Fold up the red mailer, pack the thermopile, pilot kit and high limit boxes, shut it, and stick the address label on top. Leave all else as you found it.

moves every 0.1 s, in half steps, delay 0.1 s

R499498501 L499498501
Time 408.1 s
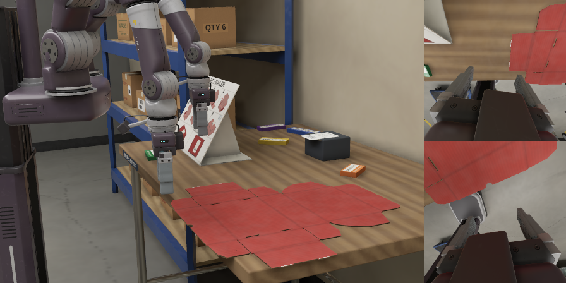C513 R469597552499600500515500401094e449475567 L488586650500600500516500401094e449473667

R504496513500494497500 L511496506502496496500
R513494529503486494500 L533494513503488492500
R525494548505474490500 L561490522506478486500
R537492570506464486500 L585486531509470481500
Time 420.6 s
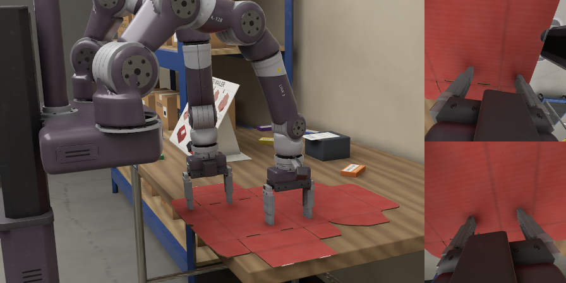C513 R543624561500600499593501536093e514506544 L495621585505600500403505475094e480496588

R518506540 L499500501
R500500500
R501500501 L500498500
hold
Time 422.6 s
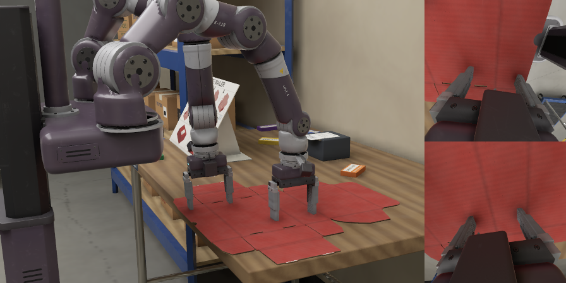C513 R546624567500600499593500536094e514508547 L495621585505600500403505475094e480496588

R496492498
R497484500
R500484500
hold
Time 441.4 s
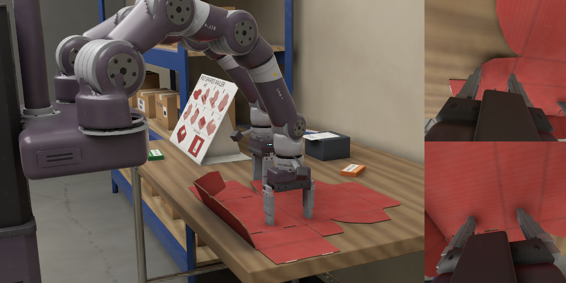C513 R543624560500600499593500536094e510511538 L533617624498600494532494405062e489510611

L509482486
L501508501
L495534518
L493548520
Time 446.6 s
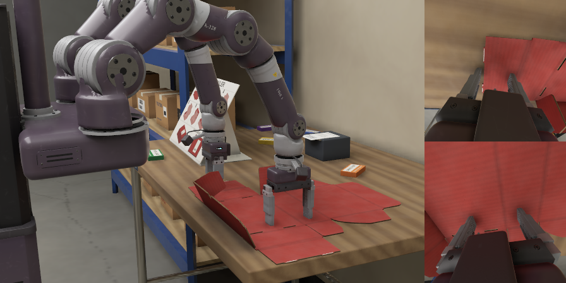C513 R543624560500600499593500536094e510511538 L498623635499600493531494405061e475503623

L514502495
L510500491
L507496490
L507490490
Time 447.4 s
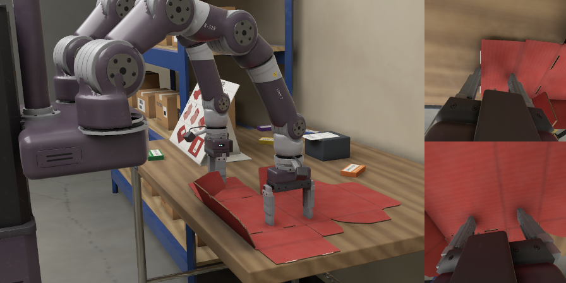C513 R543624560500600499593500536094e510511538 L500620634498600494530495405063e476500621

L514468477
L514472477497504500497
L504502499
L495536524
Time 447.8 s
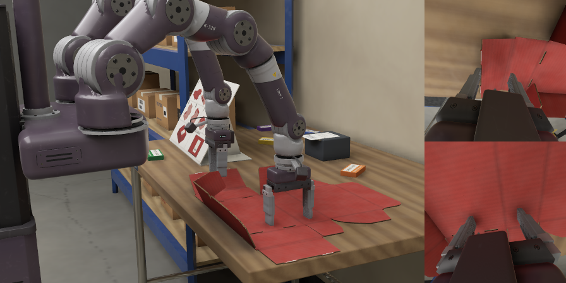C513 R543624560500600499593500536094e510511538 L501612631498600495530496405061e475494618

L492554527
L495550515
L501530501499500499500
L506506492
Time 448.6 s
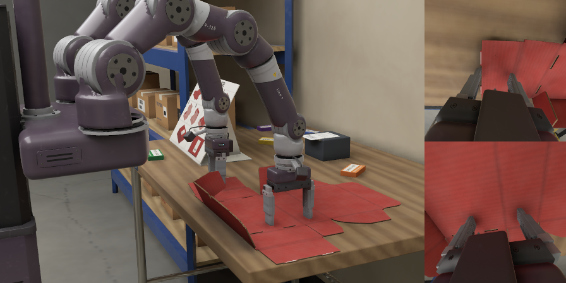C513 R543624560500600499593500536094e510511538 L500619634498600494529494405061e476500621

L514462468
L516464461
L519474456
L517490457494500500483
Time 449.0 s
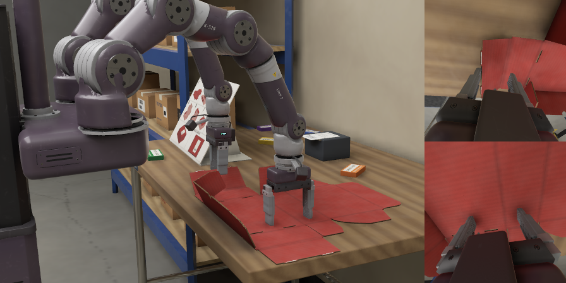C513 R543624560500600499593500536094e510511538 L501610629498600495530496405061e475492617

L512510478485492492500
L506532500475486485460
L503536506479490489460
R507504502499500501500 L508502503501502501507
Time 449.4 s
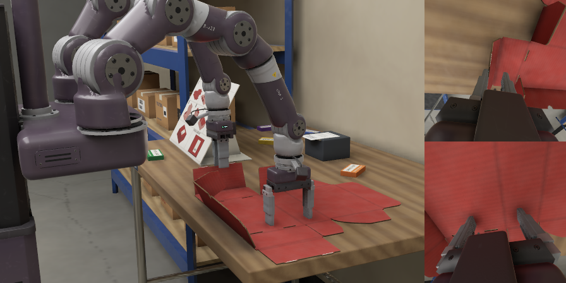C513 R543624560500600499593500536093e510511538 L502609626506599488536486408003e473493618

hold
R504506499 L503482497504502502500
hold
hold
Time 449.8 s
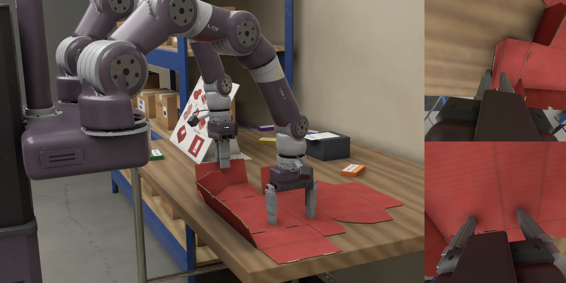C513 R544624561500600499593500536093e510511538 L504607627504599491534490407022e473489616

hold
R494510497
R494516497
R494520497
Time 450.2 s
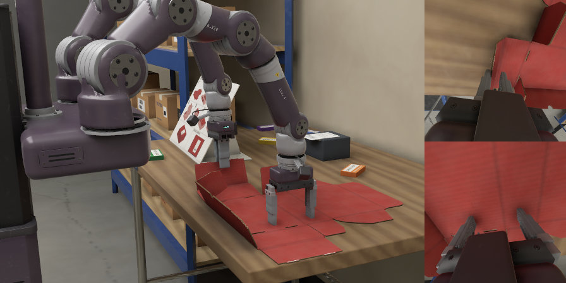C513 R544624561500600499593500536093e510511538 L504607627504599491534490407022e473489616

R494526497
R494528497
L503500500
R494530497
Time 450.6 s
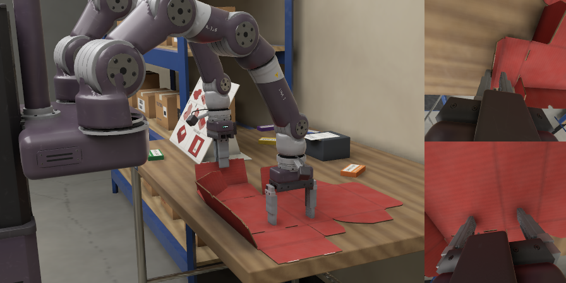C513 R544624561500600499593500536093e510511538 L504607627504599491534490407022e473489616

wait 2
L499502496494496500479
L499502493490494498500
L500502494490496498500
L499500499
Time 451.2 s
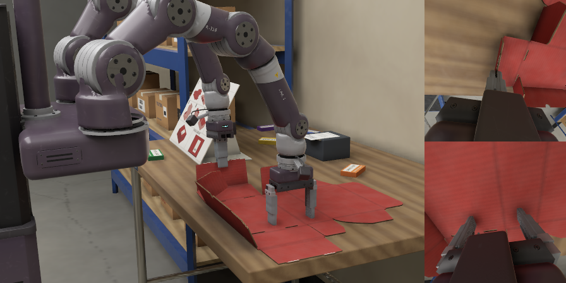C513 R544624561500600499593500536093e510511538 L504607626506599486536485408002e472490618

L500492494503498503500
L502484490508500503500
L505476487511500506500
L506472483511500506500
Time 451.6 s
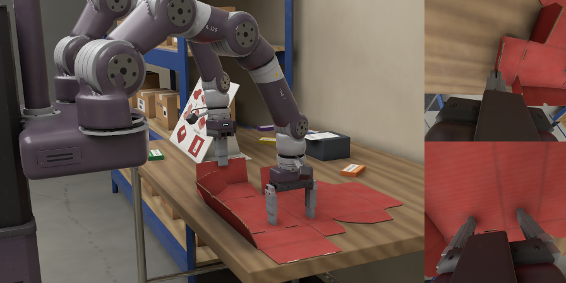C513 R544624561500600499593500537093e510511538 L504605625505599489536488408002e472488616

L509468478514500506500
L511466474514500506500
L514466468514500506500
L517468463515500508500
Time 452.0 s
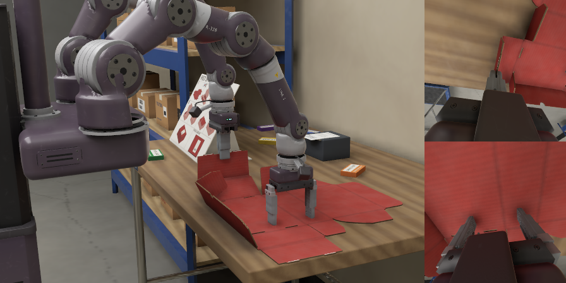C513 R544624561500600499593500537093e510511538 L505598621501600500537500407002e473482608

L519472456519500509500
L522478453522500509500
L523482449522500509500
L524488446522500509500
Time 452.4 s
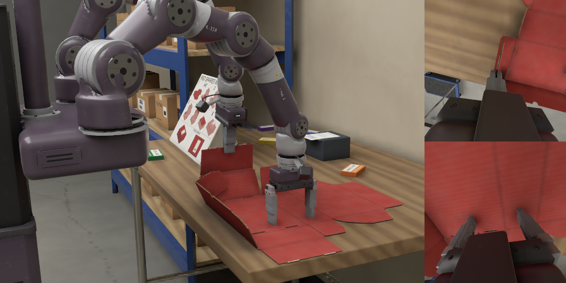C513 R544624561500600499593500537093e510511538 L509591611493598518536520409002e475479593

L523494449519500509500
L520500457514500506500
L514502474506500503500
hold
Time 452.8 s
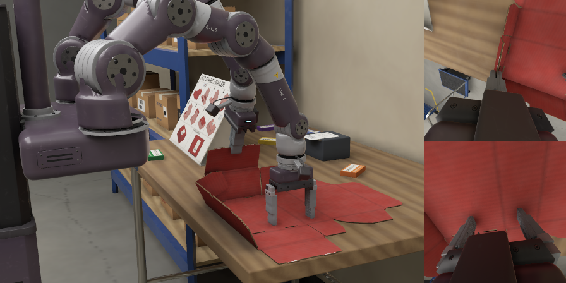C513 R544624561500600499593500537093e510511538 L513590602487594532535534413002e478482584

hold
hold
L492504527485500495520
L482504552468500489538
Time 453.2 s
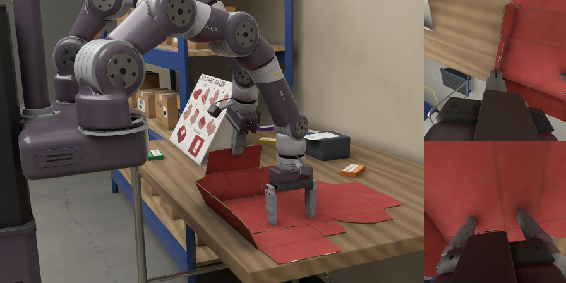C513 R544624561500600499593500537093e510512538 L513590601488594531535534412003e478481586

L479488563460498486500
R494526497 L485468552460502486510
R490506498501500501500 L499470517472524490500
R487480498503500500500 L511484482486546497509
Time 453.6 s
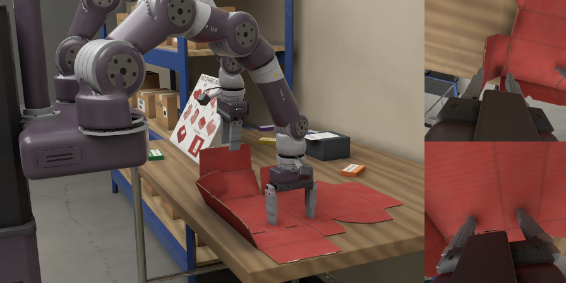C513 R544624561500600499593500537093e510511538 L509587612497600507536508407050e471475598

R490442498 L513494464494558500500
R493410495500504500482 L510502461497564500506
R480402478500520500500 L509516465499568499500
R468412456499536501495 L510530472499568499505
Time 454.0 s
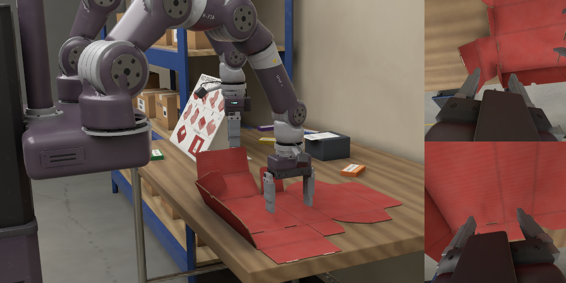C513 R542611560500600500594500534075e506496535 L512586606500600500491500400065e472474596

R461444446500548503500 L508542476499568501500
R457478444500554503497 L509546478500566500504
R454494441499558501500 L509546478499566499500
R452496438499560501497 L509546478499568499504
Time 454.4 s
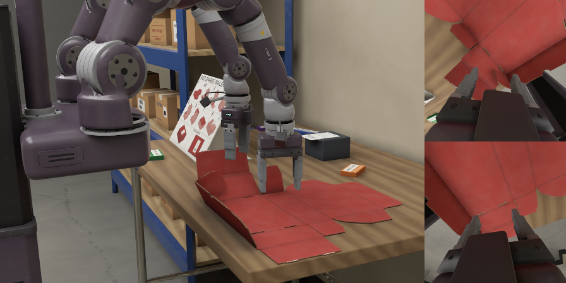C513 R535601550500600501600500504071e501487529 L514594601499600500449500414074e476479595

R450496437499562501500 L508548479499568499500
R450496437500562503500 L507552480499564499500
R452498438500560503500 L505570485500550497500
R452498438499562501495 L503588489501532499500
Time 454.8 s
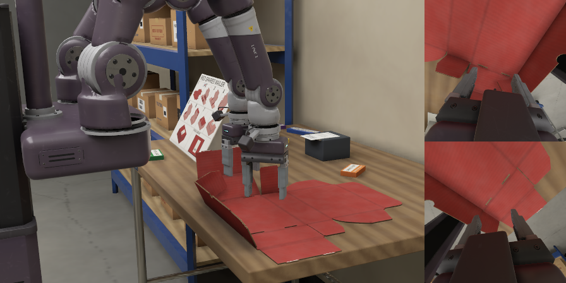C513 R525601537500600501592500460068e497481522 L517604597499600500414499449078e482488593

R450498440499562501500 L500582494500516500500
R450498440499560501500 L497564500499504499503
R452506438499560501500 L497540500
R455518439499558501497 L497524500
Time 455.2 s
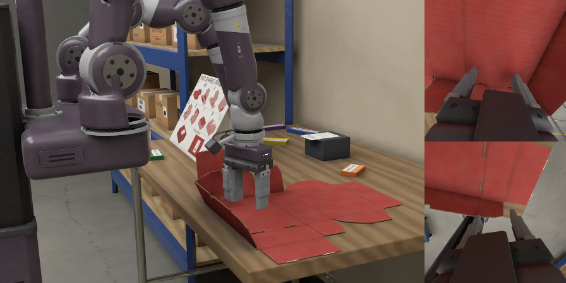C513 R515601525500600501564501424063e494477515 L517621595499600500407499464081e487502592

R471548453499540501500 L497518500
R486576470499522501500 L497522500
R498578486 L497524500
R502564493499502499500
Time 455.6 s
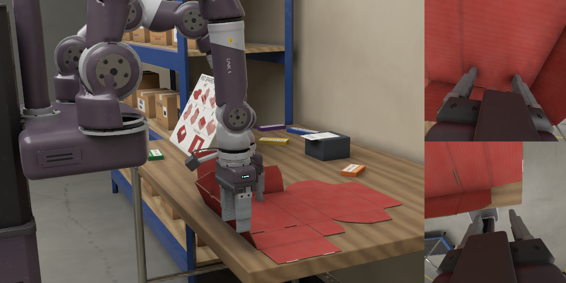C513 R508613514499600500537501407060e499489511 L517623595501600500407500463081e488504592

R503536497
hold
hold
hold
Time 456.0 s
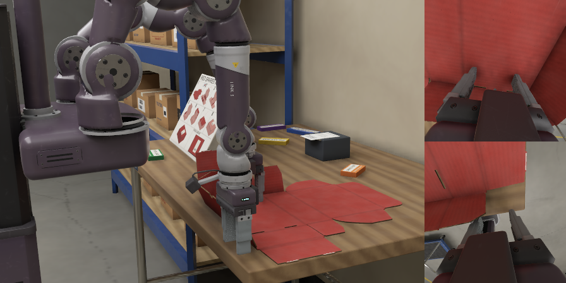C513 R508619513500600500537500407060e501493511 L517623595500600500407500463081e488504592

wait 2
R503502503
R504502504
R504502504
hold
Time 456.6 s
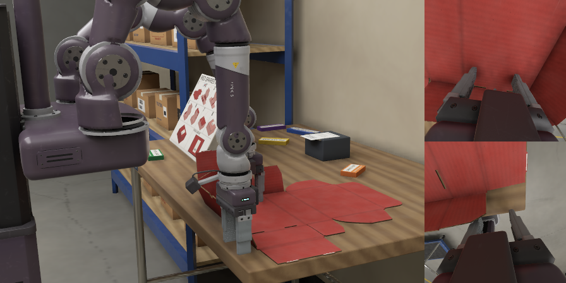C513 R509619514500600500537500407060e501493512 L517623595500600500407500463081e488504592

hold
R508498503
R536498507
R565498514
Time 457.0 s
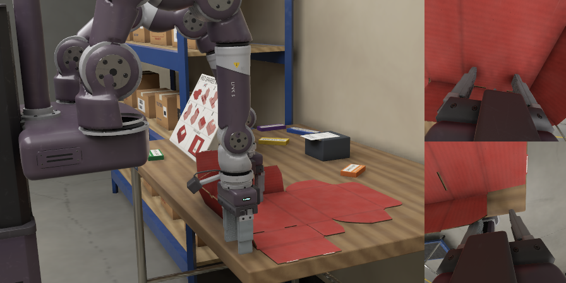C513 R512619514500600500537500407060e503493512 L517623595501600500407500463081e488504592

R571500524500500500500
R562502535
R552504548
R544504554
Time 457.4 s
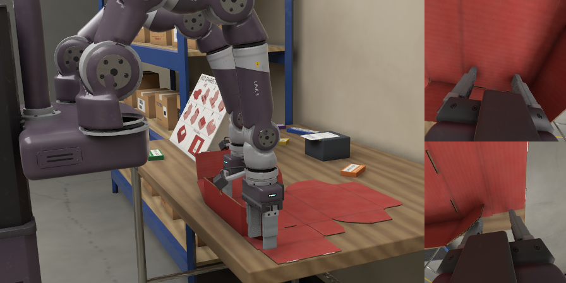C513 R524619520500600500537500407060e507495514 L517623595500600500407500463081e488504592

R533502562
R520500569
R506500568
R492500562
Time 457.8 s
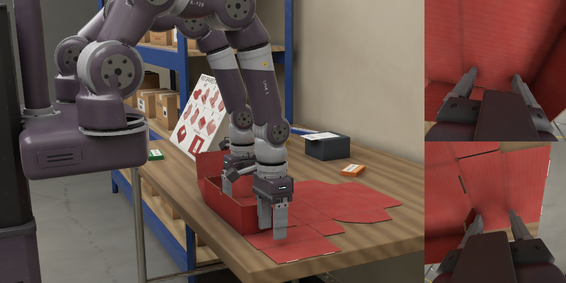C513 R529620533500600499537499407059e508497523 L517623595500600500407500463081e488504592

R478500553
R468500543
R462500530
R462500518
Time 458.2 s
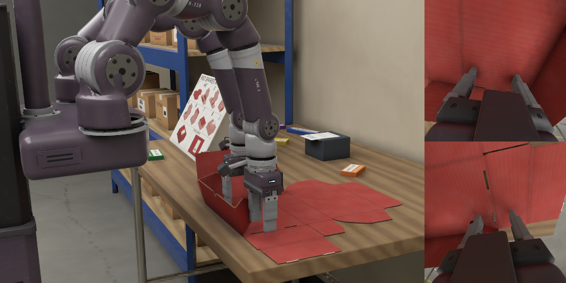C513 R524620543500600499537499407060e504498530 L517623595500600500407500463081e488504592

R478500509
R497500503
R523500490
R548498475
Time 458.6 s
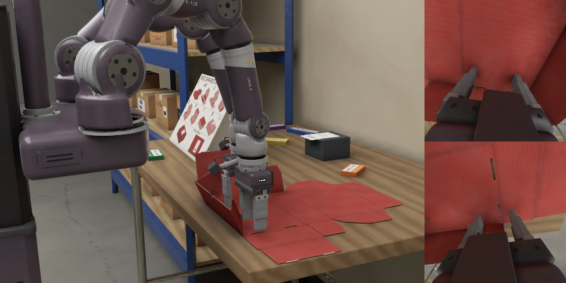C513 R522619544500600500537500407060e502497532 L517623595500600500407500463081e488504592

R568494459
R584494453
R597496479501496501500
R604500510504492504500
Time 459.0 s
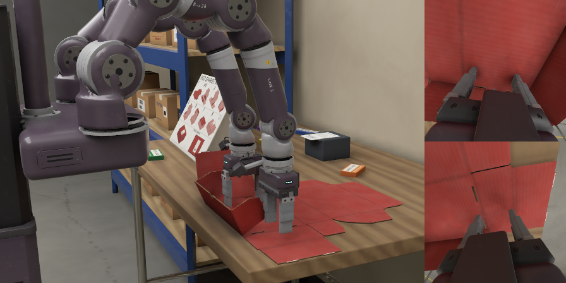C513 R538618537499600501538501407060e511499524 L517623595500600500407500463081e488504592

R609502527503490506500
R605504531503492506500
R587510526504494504500
R563518518504494502500
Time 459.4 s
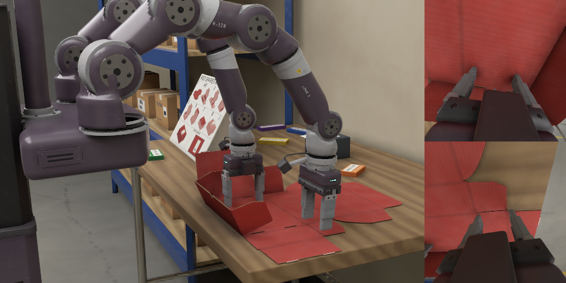C513 R558619542494600503543505410060e518508524 L517623595501600500407500463081e488504592

R535526514
R514526509
R501516504e496520501 Le507522502
hold
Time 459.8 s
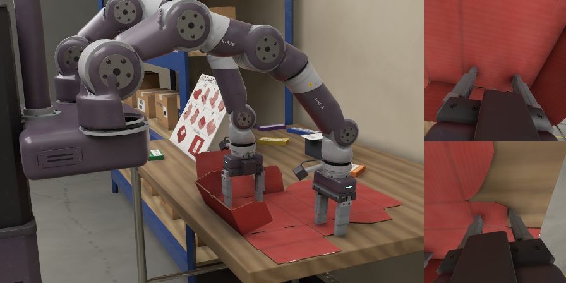C513 R564624544493600504545507411060e522518525 L517623595500600500407500463081e488504592

hold
hold
R500502500500504500500
R499500501500508500500
R497500506500508503500
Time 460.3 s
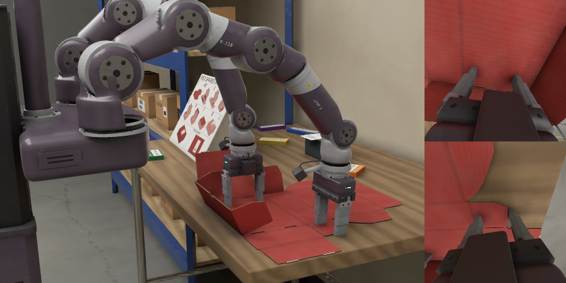C513 R564624544495600504544506410060e521519524 L517623595500600500407500463081e488504592

R498500510
R500494508
R500488506
R500480506
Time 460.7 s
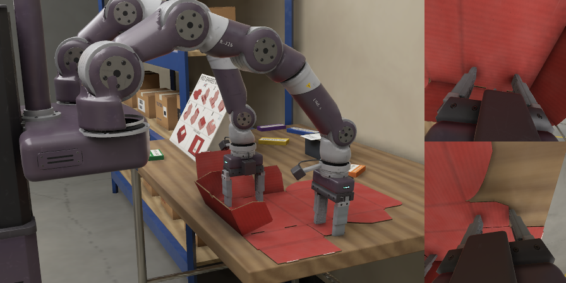C513 R563623545494600504540506409060e521518525 L517623595500600500407500463081e488504592

R500476508
R497472511
R497468514
R496470517
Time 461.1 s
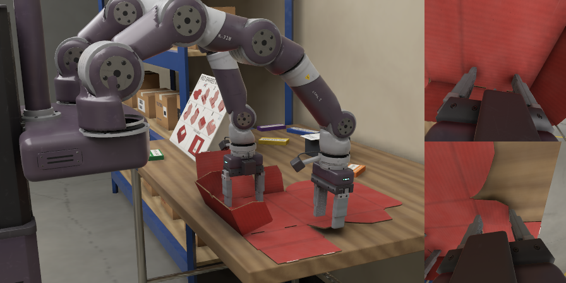C513 R563618545494600504540506409060e520514525 L517623595500600500407500463081e488504592

R497480514
R503506497
R509534481
R509546481
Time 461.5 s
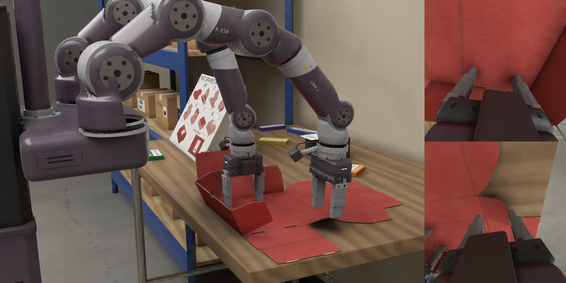C513 R563616546494600504540506409060e520513525 L517623595500600500407500463081e488504592

R506542489
R501524501
R498506510
R497488511
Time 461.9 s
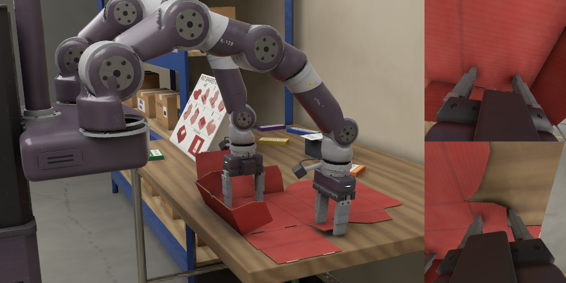C513 R564623544493600504540507409060e521518525 L517623595500600500407500463081e488504592

R498476510
R498470510
R498468513
R495466518
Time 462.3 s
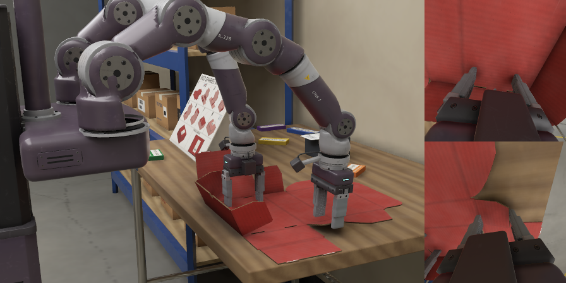C513 R563619546494600504540506409060e520514525 L517623595500600500407500463081e488504592

R493466522
R490468531
R488470538
R487478542
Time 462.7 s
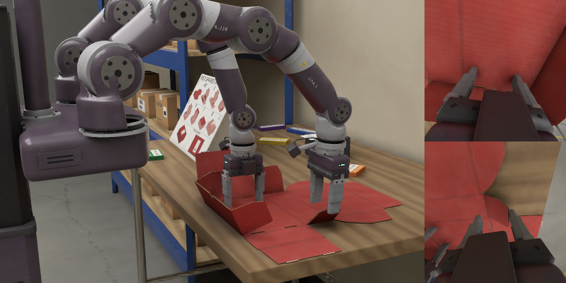C513 R561610551494600504540506409060e517507529 L517623595500600500407500463081e488504592

R485486546
R485496546
R487504548
R485510549
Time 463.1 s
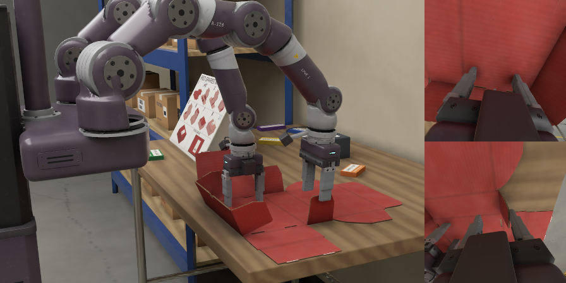C513 R558608560494600504540506409060e515507532 L517623595500600500407500463081e488504592

R484512547
R484520545
R488526541
R490532534
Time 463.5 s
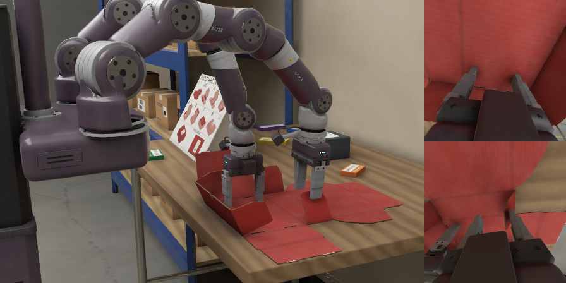C513 R555610570494600504540506409060e514510538 L517623595500600500407500463081e488504592

R492534527
R496528517
R497522511
R498514504
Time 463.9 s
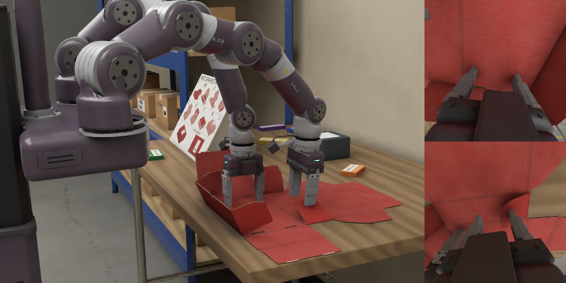C513 R553617575494600504540506409060e513517542 L517623595500600500407500463081e488504592

hold
hold
R501500501
hold
hold
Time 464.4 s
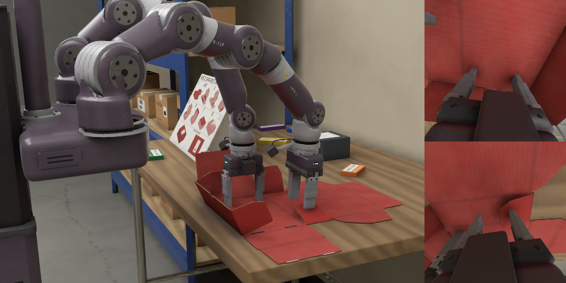C513 R553618576494600504540506409060e513518542 L517623595500600500407500463081e488504592

hold
R500502500
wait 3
R506480486
R507460469501502499500
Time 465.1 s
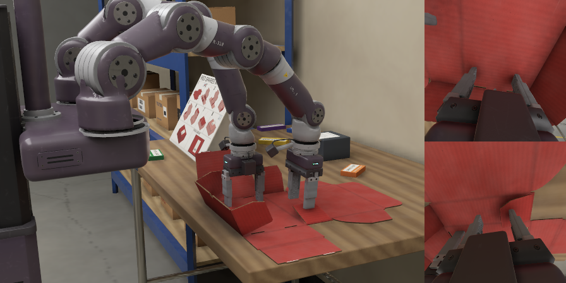C513 R552618576494600504541506409060e513518542 L517623595500600500407500463081e488504592

R495450445503510497500
R476454424503516494500
R458472413502512496500
R450494407
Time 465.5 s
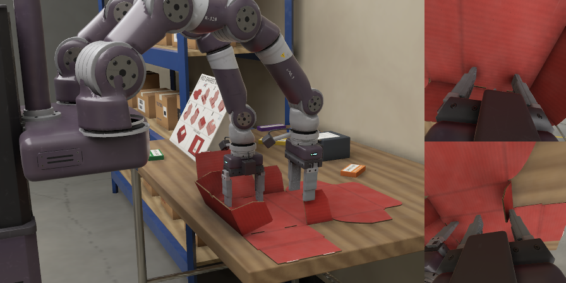C513 R548608560498600507533508406060e510500532 L518623595500600500407500463081e488504592

R473514403
R500522397
R516524393
R516526393
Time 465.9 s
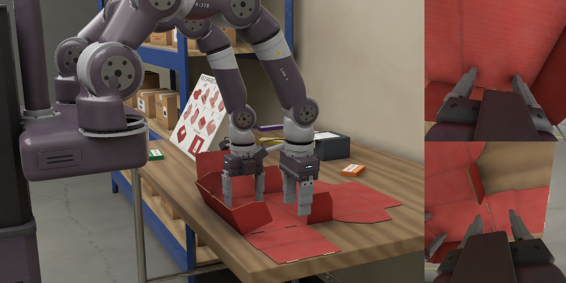C513 R546612538498600508533508406060e511497521 L518623595500600500407500463081e488504592

R505528393497494503500
R496532395496488504500
R491536416493488504500
R491538443494492503500
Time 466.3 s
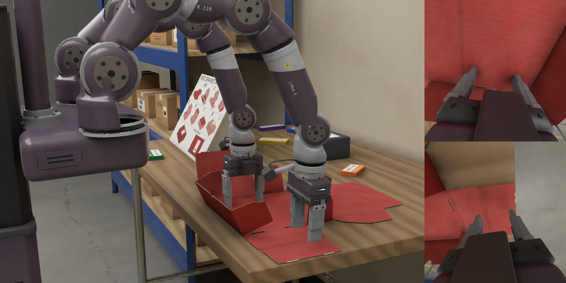C513 R545618517495600506539507408060e515501509 L518623595500600500407500463081e488504592

R496534471
R499528493497498500500
R501516501
hold
